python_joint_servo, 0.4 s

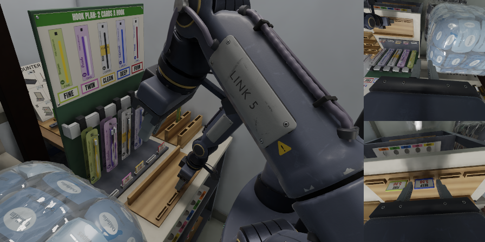R joints -63 54 -41 125 45 8 -11, 390 -46 44, 31 0 -95, 0 100 0, 61. L joints -50 -17 -13 90 -34 96 26, 327 250 485, 40 0 -92, 0 100 0, 17. Torso joints 458. Base. Camera 124 518 721, 39 -75 -54, -86 -50 8
right.servo_j([-1.096, 0.948, -0.710, 2.174, 0.783, 0.140, -0.189])
right.gripper.move(0.061)
left.servo_j([-0.876, -0.304, -0.231, 1.576, -0.590, 1.684, 0.452])
left.gripper.move(0.017)
torso.move(0.458)
base.move(0.000, 0.000, 0.000)

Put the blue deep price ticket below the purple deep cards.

right.servo_j([-1.096, 0.949, -0.711, 2.173, 0.783, 0.141, -0.188])
right.gripper.move(0.045)
